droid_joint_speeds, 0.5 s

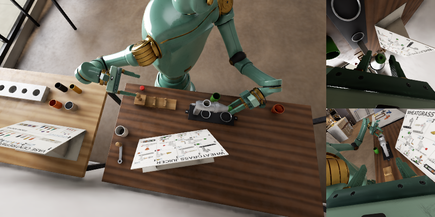R joints -43 33 105 136 -70 111 -63, 184 -369 310, 62 67 -41, 69 -71 -15, 80. L joints 55 2 -19 80 116 -118 -70, 533 -26 160, -13 -86 -50, 50 -49 71, 48. Torso joints 297. Base. Camera 529 -419 949, -26 13 -96, 59 81 -5

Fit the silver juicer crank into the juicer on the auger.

[-0.24, 0.11, -0.17, -0.14, -0.37, -0.13, 0.14, 0.55, 0.09, 0.25, 0.04, 0.08, 0.25, -0.22, 0.00, 0.56, 0.001, 0.000, 0.000, 0.000]
